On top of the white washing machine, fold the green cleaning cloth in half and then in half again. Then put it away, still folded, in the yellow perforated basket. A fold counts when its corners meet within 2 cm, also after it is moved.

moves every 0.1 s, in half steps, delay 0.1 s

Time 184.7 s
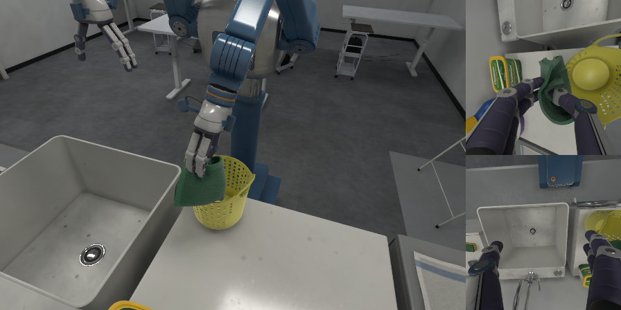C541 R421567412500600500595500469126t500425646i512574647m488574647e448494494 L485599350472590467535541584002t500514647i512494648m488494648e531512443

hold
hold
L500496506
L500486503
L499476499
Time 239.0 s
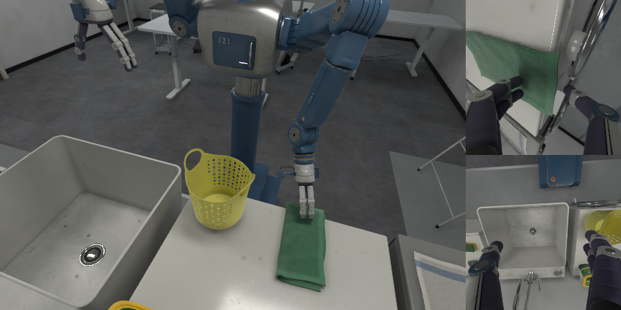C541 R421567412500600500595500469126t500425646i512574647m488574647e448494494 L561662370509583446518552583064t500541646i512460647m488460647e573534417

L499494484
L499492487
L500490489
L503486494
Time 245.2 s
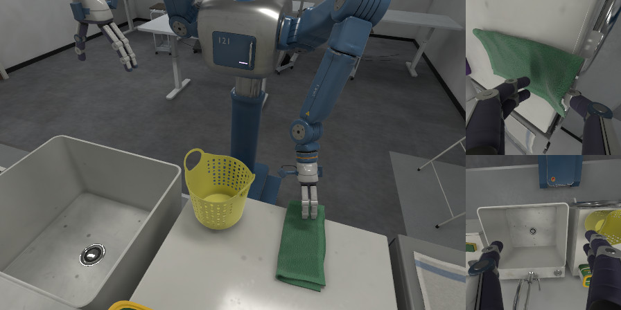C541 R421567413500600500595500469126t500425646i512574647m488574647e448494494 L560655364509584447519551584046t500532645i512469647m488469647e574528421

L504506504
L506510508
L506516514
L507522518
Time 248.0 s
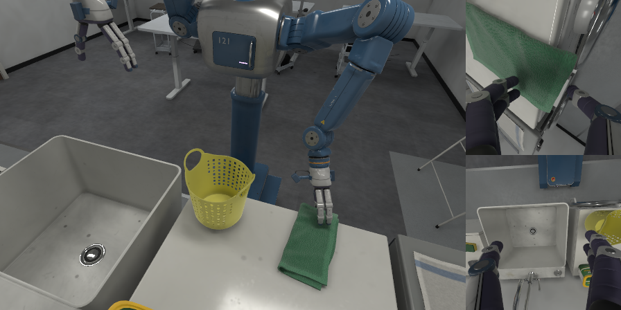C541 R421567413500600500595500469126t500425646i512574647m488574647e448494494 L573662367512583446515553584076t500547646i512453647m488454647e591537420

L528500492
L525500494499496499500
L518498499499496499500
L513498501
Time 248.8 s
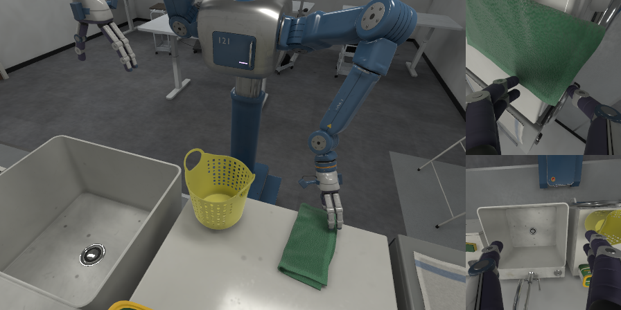C541 R421567412500600500595500469126t500425646i512574647m488574647e448494494 L579663364517582446512553584076t500547646i512454647m488454647e593538420

hold
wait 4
L503496497500504500500
L500494492500508500500
L500486492501508499500
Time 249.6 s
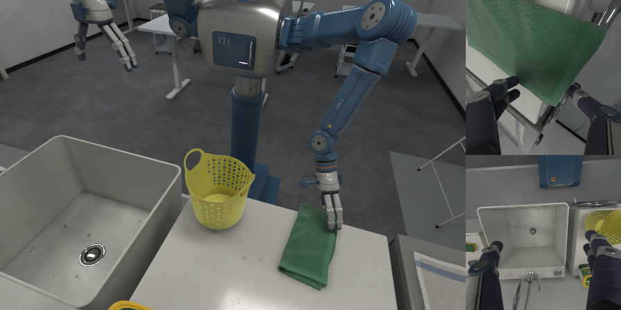C541 R421567413500600500595500469126t500425646i512574647m488574647e448494494 L579662363515583446514553584076t500547646i512454647m488454647e593538421

L501480499504506499500
L503478503504506499500
L503476503503508500500
L504476501503506500500
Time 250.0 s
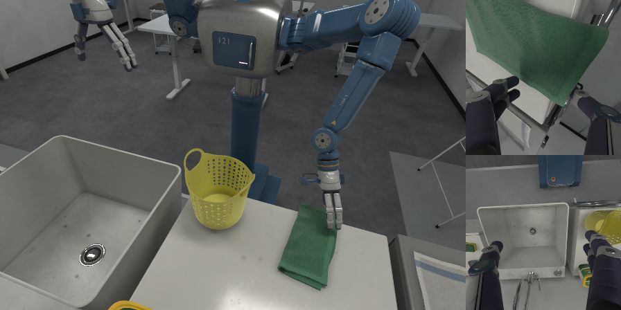C541 R421567413500600500595500469126t500425646i512574647m488574647e448494494 L578659362513584447519551584076t500547646i512454647m488454647e595536422

L506478500501504499500
L504478499501502499500
L503480494
L501482493
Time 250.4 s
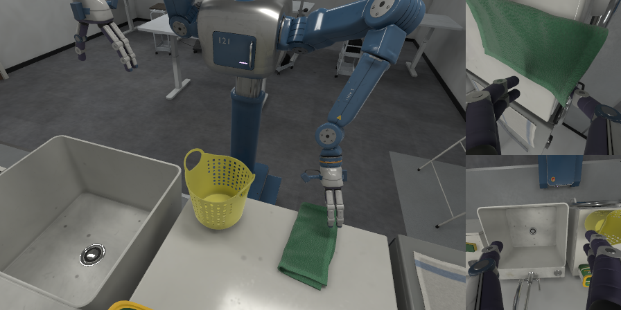C541 R421567413500600500595500469126t500425646i512574647m488574647e448494494 L577655361511584447521550584076t500547646i512454647m488454647e598534425

L501486493
hold
L506496503
hold
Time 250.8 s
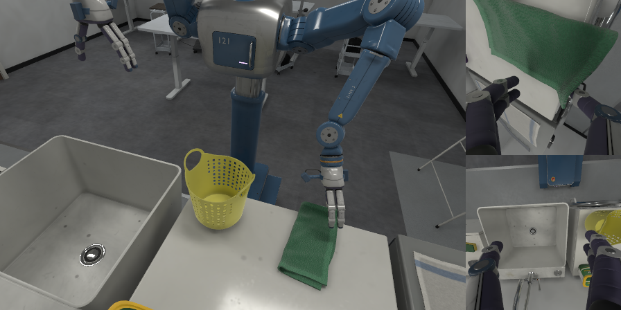C541 R421567413500600500595500469126t500425646i512574647m488574647e448494494 L576652358511584447521550584076t500547646i512454647m488454647e596532425

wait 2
L507500507t500496500i500505500m500505500
L508500508501500499500
L508500508t500496500i500505500m500505500
L508500508t500495500i500505500m500505500
L507500510i500505500m500505500
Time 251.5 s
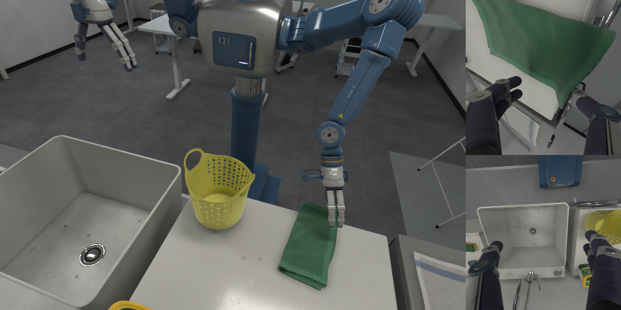C541 R421567413500600500595500469126t500425646i512574647m488574647e448494494 L576653359512585448522549584068t500544646i512458647m488459647e597532425

L507500510t500495500i500505500m500505500
L507498510501500499500t500495500i500505500m500505500
L507498510t500495500i500505500m500505500
L507498510t500495500i500505500m500505500
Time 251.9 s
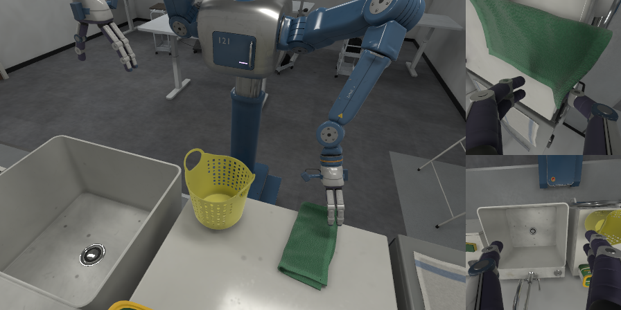C541 R421567413500600500595500469126t500425646i512574647m488574647e448494494 L577653360512585448522549585057t500538646i512464647m488464647e597532425

L508500508t500495500i500505500m500505500
L508500508501498499500t500495500i500505500m500505500
L507500510t500495500i500506500m500505500
L507498510t500495500i500506500m500505500
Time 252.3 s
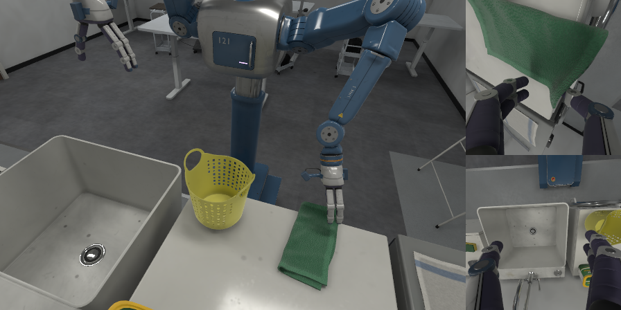C541 R421567413500600500595500469126t500425646i512574647m488574647e448494494 L577653361512585449522548585045t500532646i512469647m488470647e598532426

L507498510t500495500i500506500m500505500
L507500510t500494500i500506500m500505500
L507500510501500499500t500494500i500506500m500505500
L508500508t500495500i500506500m500505500
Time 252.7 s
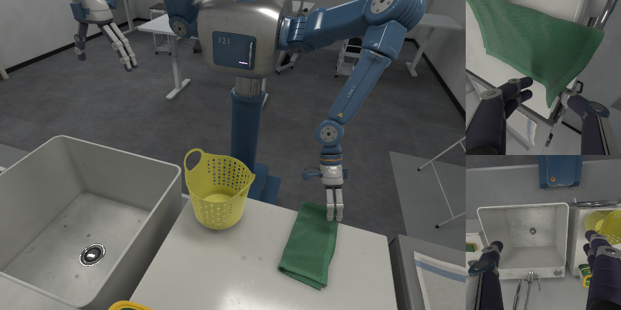C541 R421567413500600500595500469126t500425646i512574647m488574647e448494494 L577653361512585449522548585033t500526646i512476647m488475647e598532426

L508500508t500495500i500506500m500505500
L507502510t500495500i500506500m500505500
L507502510t500495500i500506500m500506500
L507502510503500500500t500495500i500506500m500506500
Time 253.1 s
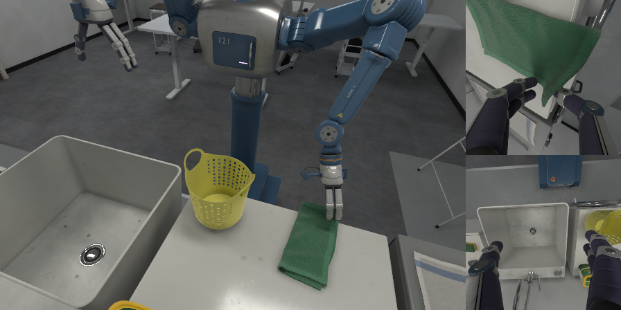C541 R421567413500600500595500469126t500425646i512574647m488574647e448494494 L577654362512585449522548585020t500519646i512483647m488481647e598532426

L508500511t500495500i500506500m500506500
L508500508t500495500i500506500m500506500
L508502508t500495500i500506500m500506500
L508502508t500495500i500506500m500506500
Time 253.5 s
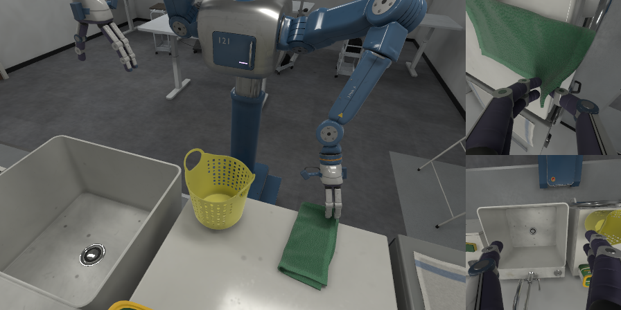C541 R421567413500600500595500469126t500425646i512574647m488574647e448494494 L577654363512586450522547586007t500513646i512490647m488488647e599533426

L507500510t500495500i500506500m500506500
Lt500494499i500507499m500506499
L507498507t500493499m500507499
Lt500495498i500505498m500504498
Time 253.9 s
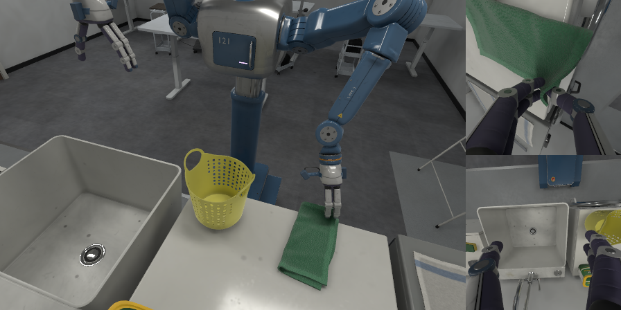C541 R421567413500600500595500469126t500425646i512574647m488574647e448494494 L577655364512586450522547586000t500510647i512495648m488493648e599533426

Lt500491496i500509496m500507497
Lt500486494i500512495m500511495
Lt500485493i500513494m500512495
hold
L504490501
L499482499501504499500
L496476496500506500500
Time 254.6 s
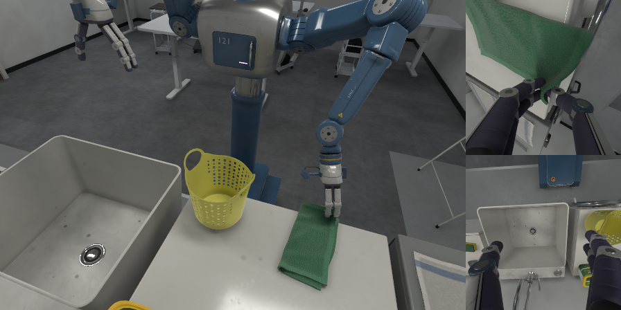C541 R421567413500600500595500469126t500425646i512574647m488574647e448494494 L577654363512586450522547586000t500509647i512496648m488494648e599533426

L494472494499506499500
L496474496497504500500
L496476496496504501500
L497478497496504501500
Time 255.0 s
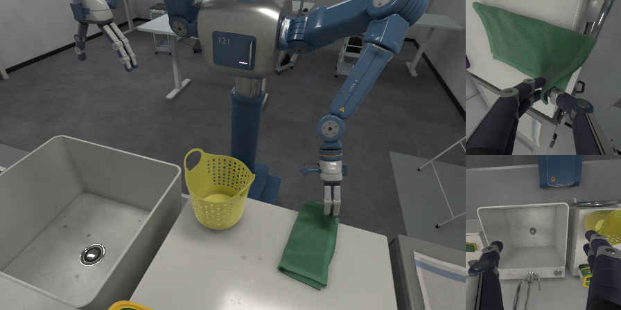C541 R421567413500600500595500469126t500425646i512574647m488574647e448494494 L574649361510585449526548584000t500509647i512496648m488494648e599530428

L499482499
L501488501
hold
hold
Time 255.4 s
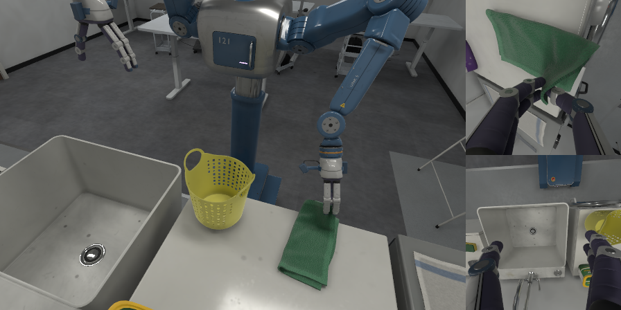C541 R421567413500600500595500469126t500425646i512574647m488574647e448494494 L573646360508585447527549583000t500509647i512496648m488494648e599528429

L507500507500500500500
hold
hold
L514506503501500499500
L520516500503502497500
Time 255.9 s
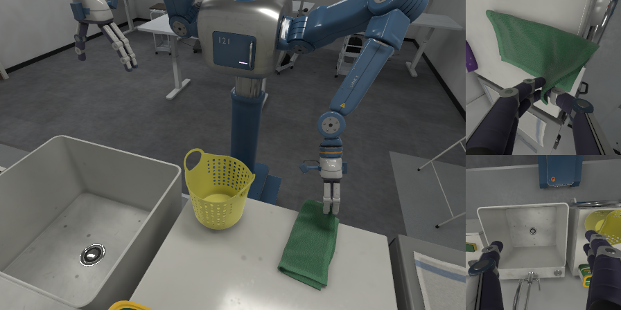C541 R421567413500600500595500469126t500425646i512574647m488574647e448494494 L573646360508585447527549583000t500509647i512496648m488494648e599528429

L523524500504502499500
L523526503504502499500
L521526507504502499500
L518524510503502497500
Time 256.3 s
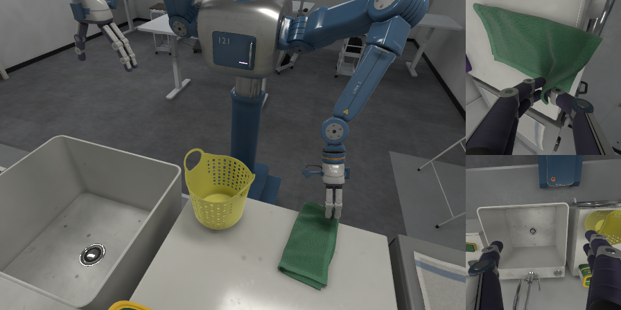C541 R421567412500600500595500469126t500425646i512574647m488574647e448494494 L576651359508586449529547583000t500509647i512496648m488494648e600531427

L516522513503502497500
L513518513
L511510511
hold
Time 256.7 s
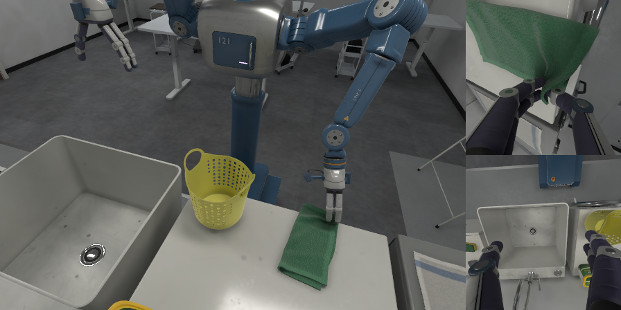C541 R421567413500600500595500469126t500425646i512574647m488574647e448494494 L578656360508587451531545584000t500509647i512496648m488494648e600534426

hold
hold
L506496503504500499500t500492496i500506497m500505497
L506496500506500497500t500516503i500481503m500481503
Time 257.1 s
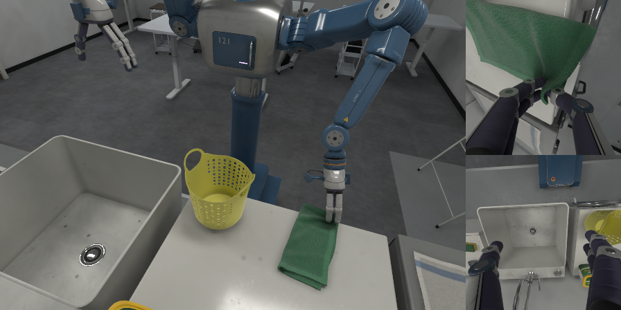C541 R421567413500600500595500469126t500425646i512574647m488574647e448494494 L578656361508587451531545584000t500509647i512496648m488494648e601535426

L504496499507500496500t500545502i500458503m500460503
L504498501507502496500t500553499i500444498m500446499
L503498503507502496500t500539496m500459496
L504498504507500496500i500476495
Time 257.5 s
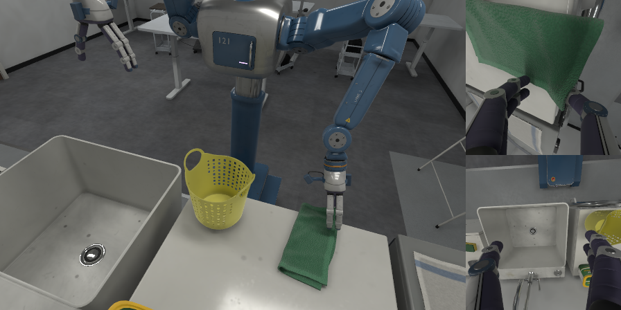C541 R421567412500600500595500469126t500425646i512574647m488574647e448494494 L578656359509589455532541586068t500546650i512461651m488460651e598534425

L504498504507500496500
L503500503506500497500
L503500503506500497500
L501500504507500496500m500499500
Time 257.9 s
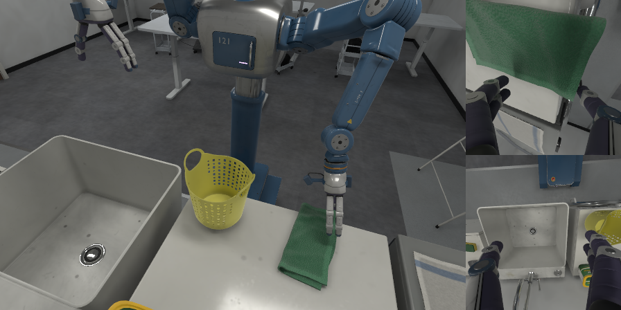C541 R421567413500600500595500469126t500425646i512574647m488574647e448494494 L578656358511590458534536587109t500564646i512438647m488438647e594533424

L501498504507500496500
L501500504507500496500
L503500506506500497500
L503500506506500497500
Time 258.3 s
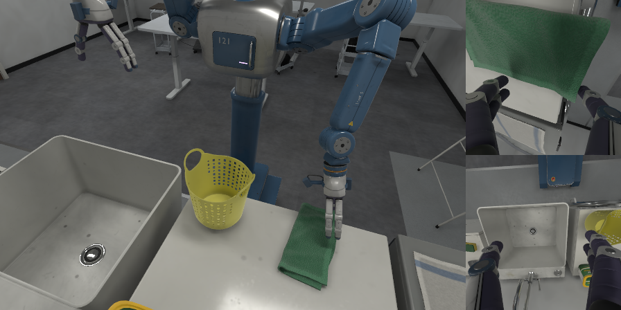C541 R421567413500600500595500469126t500425646i512574647m488574647e448494494 L577656357512592462535532588110t500564646i512437647m488437646e590532422

L503500506506500497500
L501500504507502496500
L501498504507502499500
L503498506507502499500
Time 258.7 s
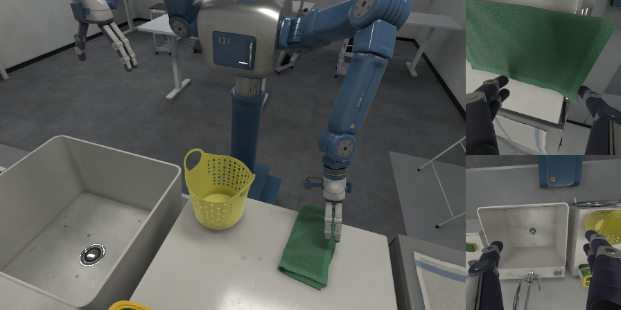C541 R421567413500600500595500469126t500425646i512574647m488574647e448494494 L576656355514593467536526589110t500564646i512437647m488437646e586532421

L503498506507502501500
L503500506507502501500
L503500506507500501500
L503498506507500501500
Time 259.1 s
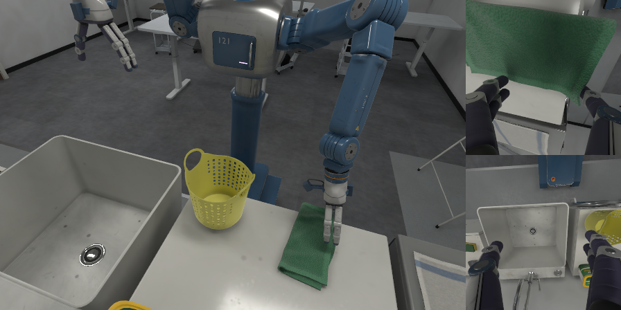C541 R421567413500600500595500469126t500425646i512574647m488574647e448494494 L576656354513595471537522590110t500564646i512437647m488437646e585533420

L503496503506502500500
L503498503504502501500
L503498503504502501500
L504498504504500501500
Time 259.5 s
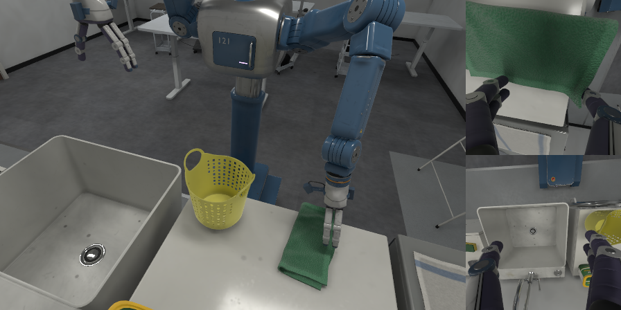C541 R421567413500600500595500469126t500425646i512574647m488574647e448494494 L575656352511596476538518590110t500564646i512437647m488437646e583534419

L504496504506502503500
L503496503506502503500
L504496501504502504500
L504498501506500506500
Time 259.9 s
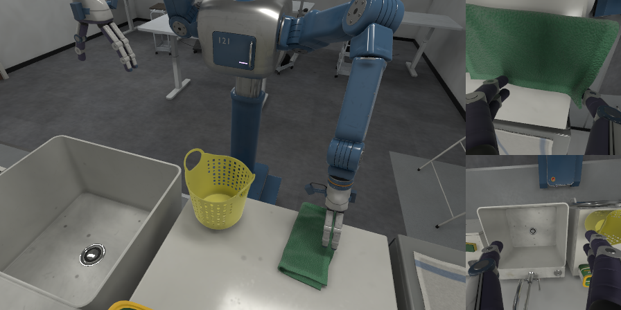C541 R421567413500600500595500469126t500425646i512574647m488574647e448494494 L575656351508597479539516591110t500564646i512437647m488437646e583535419

L504498501506500506500
L501498501506502506500
L503496500506502506500
L503496500507502504500
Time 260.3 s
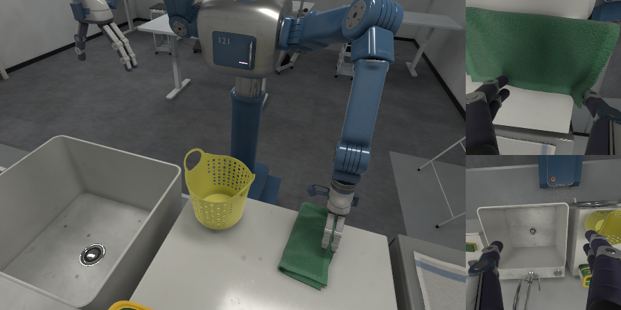C541 R421567413500600500595500469126t500425646i512574647m488574647e448494494 L574656350504598483540514591110t500564646i512437647m488437646e583537418

L503498500507502504500
L503498500506500506500
L504498501503500503500
L506496506
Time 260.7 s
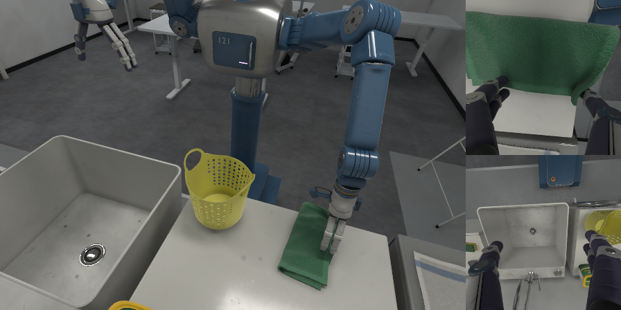C541 R421567413500600500595500469126t500425646i512574647m488574647e448494494 L573656348499599488541511591110t500564646i512437647m488437646e582539417

hold
hold
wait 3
L504496504
hold
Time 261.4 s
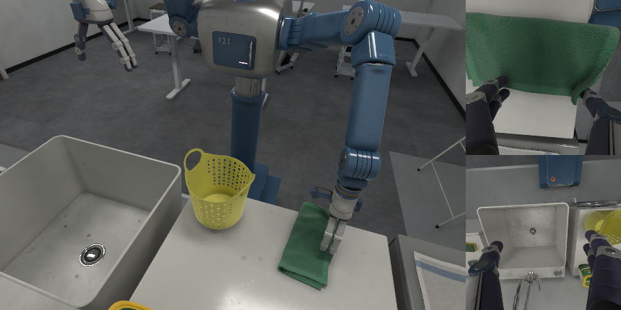C541 R421567412500600500595500469126t500425646i512574647m488574647e448494494 L573656348498599488541511590110t500564646i512437647m488437646e582539417

hold
L504498507
hold
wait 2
L504502504503504500500
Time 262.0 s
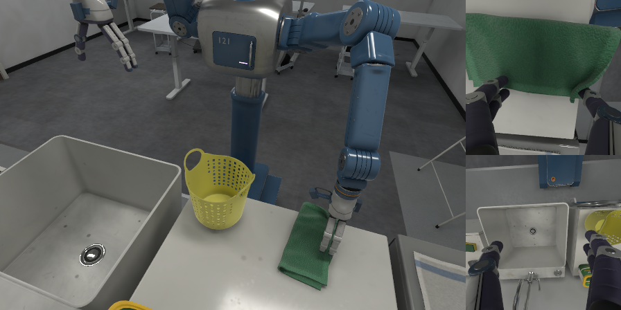C541 R421567413500600500595500469126t500425646i512574647m488574647e448494494 L573657348498599488541511590110t500564646i512437647m488437646e582540416

L503510503504510501500
L501512504507510501500
L501510504508506500500
L503506506
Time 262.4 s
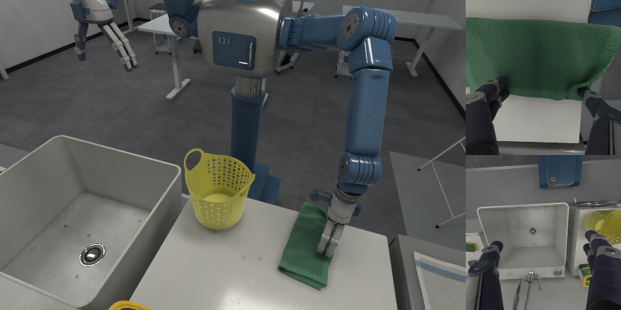C541 R421567413500600500595500469126t500425646i512574647m488574647e448494494 L572659348497600492546508588110t500564646i512437647m488437646e580542415

L503502506501500499500
L504502507501500499500t500499500
hold
hold
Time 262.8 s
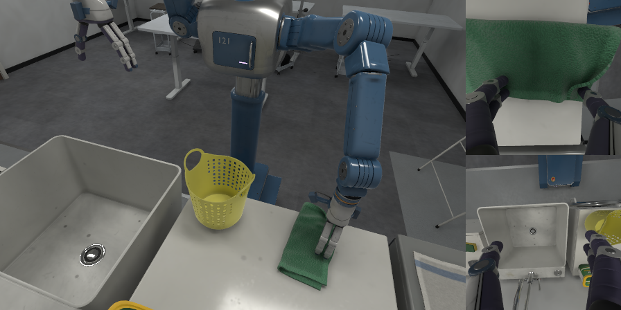C541 R421567413500600500595500469126t500425646i512574647m488574647e448494494 L572659348497600495547506588110t500565645i512437647m488437646e579544414

hold
L506500506
L506502506500500503500
Lt500498501
hold
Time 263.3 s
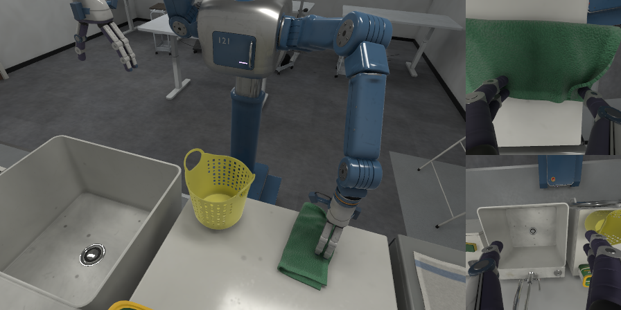C541 R421567413500600500595500469126t500425646i512574647m488574647e448494494 L572660348497600496548505588111t500565645i512437646m488437646e579545414

L506502506500498500500
hold
hold
L504502504t500504501i500494500m500494500
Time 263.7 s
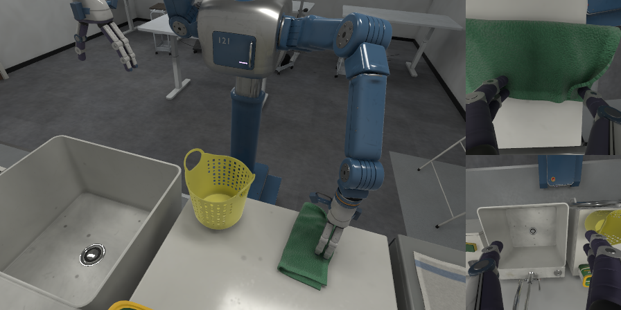C541 R421567413500600500595500469126t500425646i512574647m488574647e448494494 L572660348496600497548505588111t500565645i512437646m488437646e579546414

L503502500t500507501i500493500m500491500
L501502499t500507500i500494500m500491500
L501502501t500506499m500496500
L504502504t500504499m500501500
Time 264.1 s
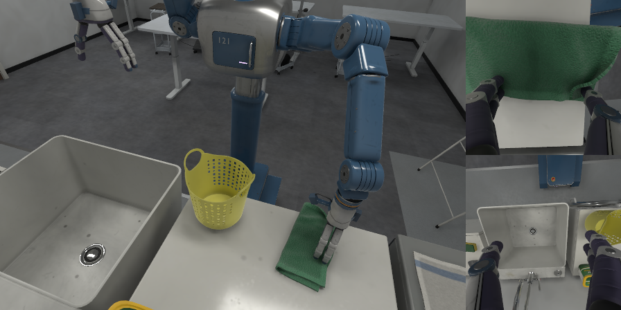C541 R421567413500600500595500469126t500425646i512574647m488574647e448494494 L571660346496600497548505588125t500571646i512430646m488427646e578546413

L506502506500498500500t500503499
L506502506
Lm500501500
Lt500499500
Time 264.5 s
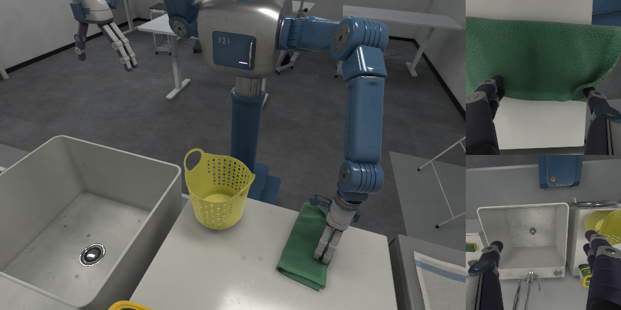C541 R421567413500600500595500469126t500425646i512574647m488574647e448494494 L571660346496600497548504588126t500574645i512430646m488429646e577547413

hold
L507498507496498499500
L508490511489496494500t500498501
L513482516483492491500
L517476528480492489500t500498501
L520472540482492487500
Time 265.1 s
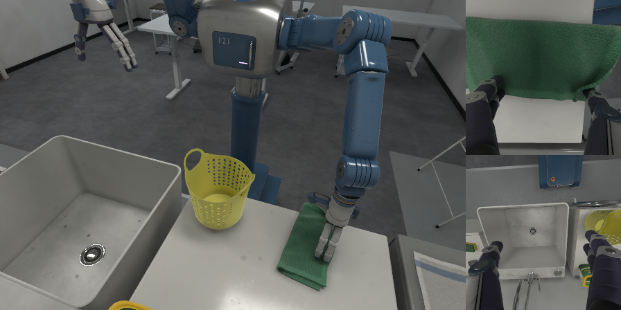C541 R421567412500600501595500469126t500425646i512574647m488574647e448494494 L571658347499600491546508588126t500573645i512430646m488429646e579543415

L520470545486492489500
L518468544493494490500
L513462535500496492500
L506460523506498494500
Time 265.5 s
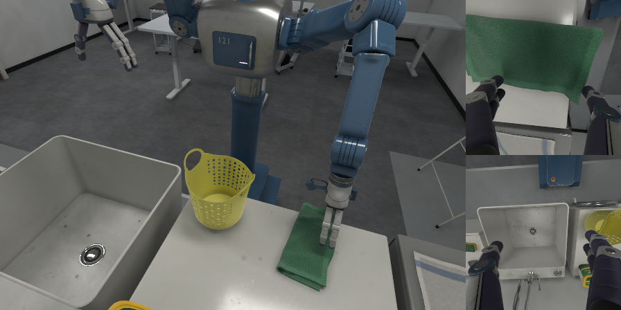C541 R421567413500600500595500469126t500425646i512574647m488574647e448494494 L574653353506598481543514589125t500572646i512430646m488429646e585533420

L492470506513500499500
L476484490517500503500
L469494480514500506500
L470498476511500506500
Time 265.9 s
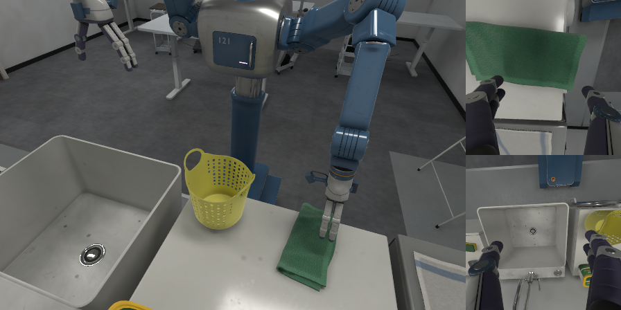C541 R421567413500600500595500469126t500425646i512574647m488574647e448494494 L572647354507599489542507590125t500572646i512429646m488429646e581530421

L477498477507500504500
L484498484506500503500
L492496494
hold
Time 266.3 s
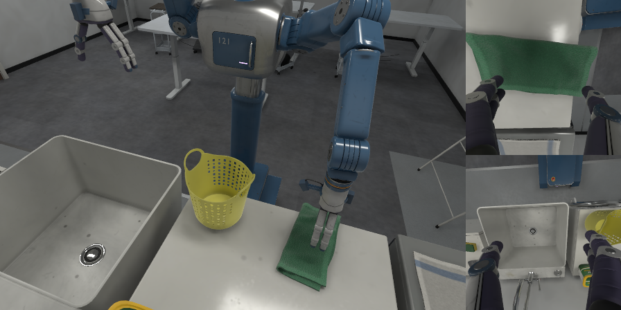C541 R421567412500600500595500469126t500425646i512574647m488574647e448494494 L565647348504600495543502590125t500572646i512429646m488429646e574535417

hold
hold
L500508500501502501500
L493520493503506503500
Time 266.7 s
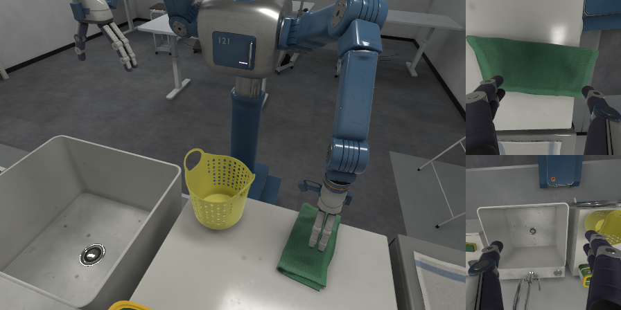C541 R421567413500600500595500469126t500425646i512574647m488574647e448494494 L564647348504600496543502590125t500572646i512429646m488429646e573535417

L489532491506510503500
L489536491506512503500
L493536496503508503500
L497532500501504501500
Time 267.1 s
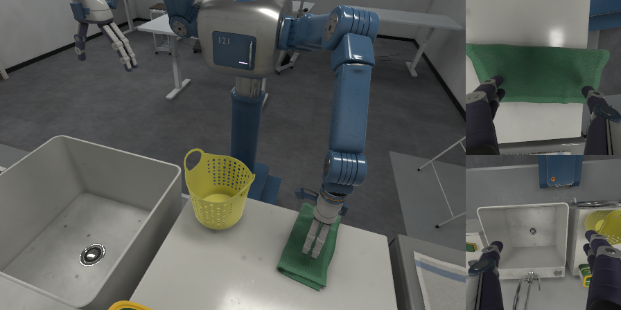C541 R421567413500600500595500469126t500425646i512574647m488574647e448494494 L562653346501600499548500588125t500572646i512429646m488429646e569543414

L501524504
L503516506
L504506504
L504502507
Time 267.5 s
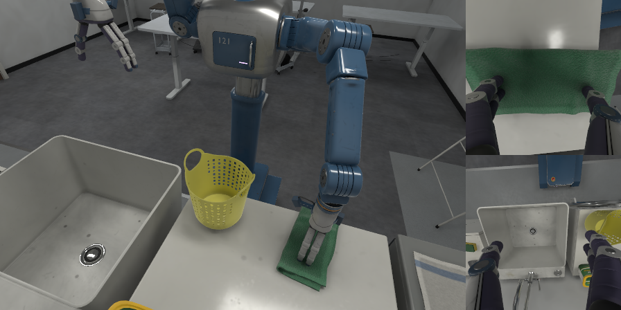C541 R421567413500600500595500469126t500425646i512574647m488574647e448494494 L561659344500600500551500586125t500572646i512429646m488429646e568549412

hold
L506502506t500499500
hold
L506502506500496500500
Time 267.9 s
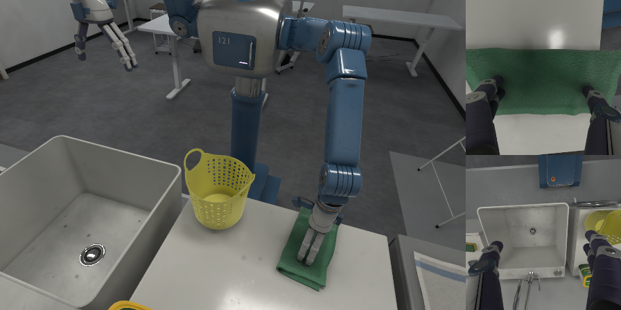C541 R421567413500600500595500469126t500425646i512574647m488574647e448494494 L561660344500600500551500586126t500572645i512429646m488429646e568549412

L504502504500480500500
L503502500501462499500
L503502500501452499500
L503500500500450497500
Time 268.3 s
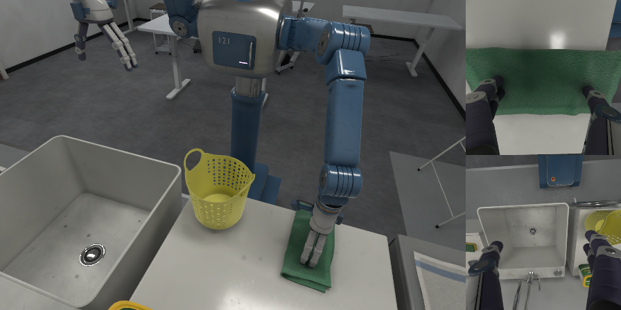C541 R421567413500600500595500469126t500425646i512574647m488574647e448494494 L560660344500600500539500592126t500572645i512429646m488429646e567549412

L504502501500450497500t500498500m500501501
L504502501501450499500
L503502503500450500500i500500501
L503504506501450499500
